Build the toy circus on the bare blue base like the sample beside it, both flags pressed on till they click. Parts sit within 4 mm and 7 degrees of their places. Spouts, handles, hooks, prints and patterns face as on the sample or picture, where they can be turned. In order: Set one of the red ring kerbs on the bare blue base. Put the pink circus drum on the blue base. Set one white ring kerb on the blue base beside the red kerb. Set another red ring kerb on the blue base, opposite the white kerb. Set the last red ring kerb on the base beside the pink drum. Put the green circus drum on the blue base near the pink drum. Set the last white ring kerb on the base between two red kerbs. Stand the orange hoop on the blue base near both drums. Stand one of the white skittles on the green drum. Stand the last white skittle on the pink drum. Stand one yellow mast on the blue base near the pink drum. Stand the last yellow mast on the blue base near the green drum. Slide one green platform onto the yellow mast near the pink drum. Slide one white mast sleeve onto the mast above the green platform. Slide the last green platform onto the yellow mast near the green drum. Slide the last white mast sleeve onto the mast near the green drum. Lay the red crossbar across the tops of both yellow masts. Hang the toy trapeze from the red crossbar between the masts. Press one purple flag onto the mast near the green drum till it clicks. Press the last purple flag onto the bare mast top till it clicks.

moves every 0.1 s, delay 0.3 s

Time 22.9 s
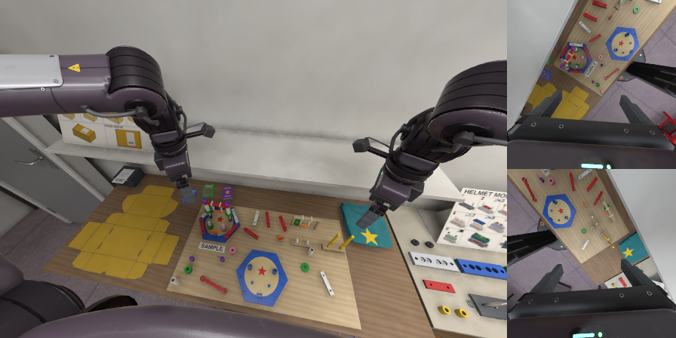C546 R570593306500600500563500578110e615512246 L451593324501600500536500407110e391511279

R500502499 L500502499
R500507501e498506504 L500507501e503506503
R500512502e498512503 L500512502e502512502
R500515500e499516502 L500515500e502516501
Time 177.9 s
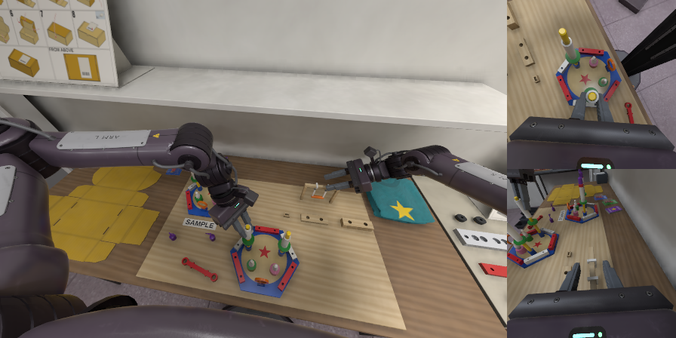C546 R563620348417554513515500599042e618552262 L492620300533591474438500422018e397545302

hold
L499500499500500500514
hold
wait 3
L500500499
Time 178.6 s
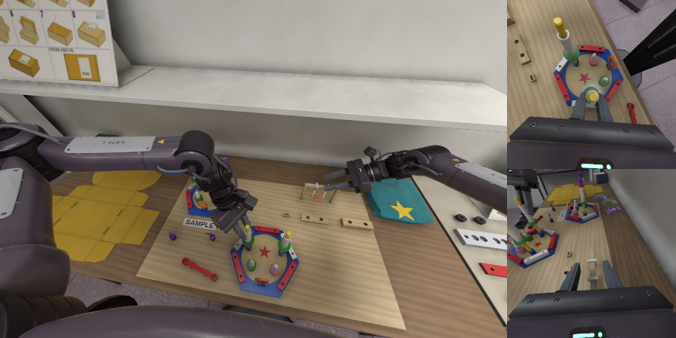C546 R563620348417554513515500599042e618552262 L492622300534590474438501422018e397546302

L499496500e503494500
L496488503
L492480505
L489474506
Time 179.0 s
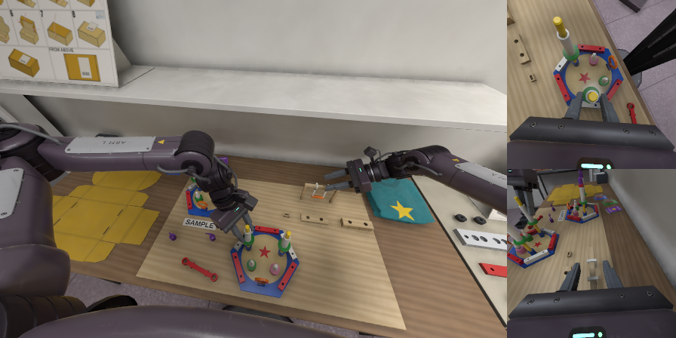C546 R563620348417554513515500599042e619552262 L492621300533590474438500422032e397544302

L486479503500499500500
L482491498499497500500
L475506492498496499500
L468519486498494497500
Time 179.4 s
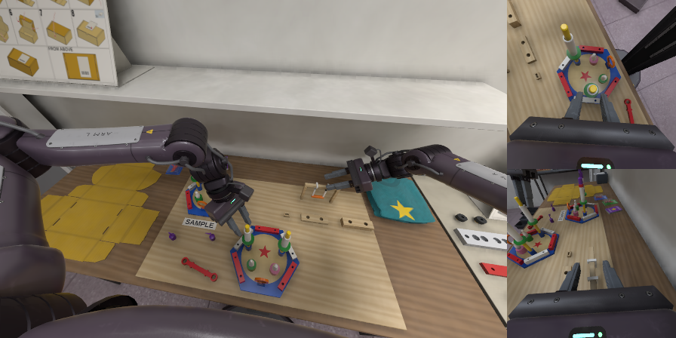C546 R563619348417554513515500599042e619552262 L488612303534591474438501421032e393540298

L463527481498493497500
L461530479498493497500
L462531479498492497500
L463531480499492497500
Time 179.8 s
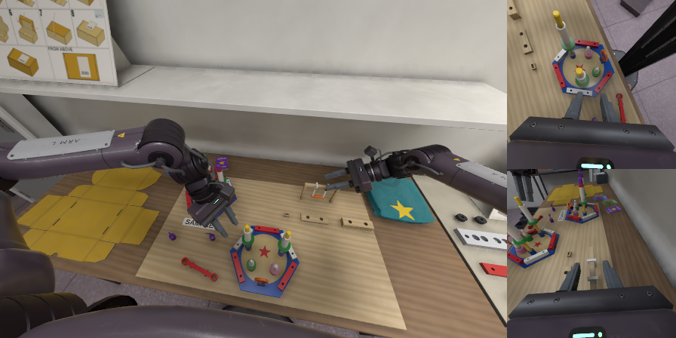C546 R563620348417554513515500599042e618552262 L477617298538589475444500417032e380546284

L466531482499493498500
L469530483498494498500
L477525487499496498500
L487518493500497499500
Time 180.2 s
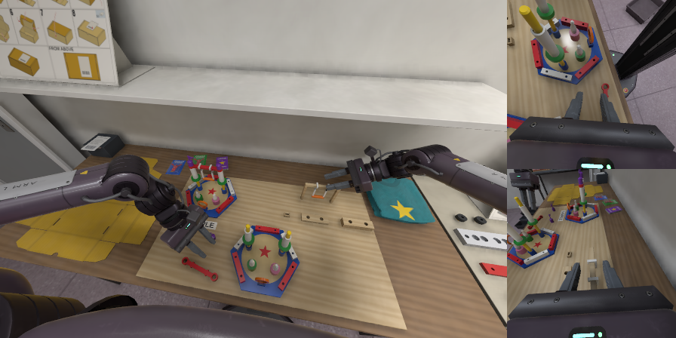C546 R563619348417554513515500599042e619552262 L461631290545586477455500411032e370552261

L494511497
hold
L500500499
hold
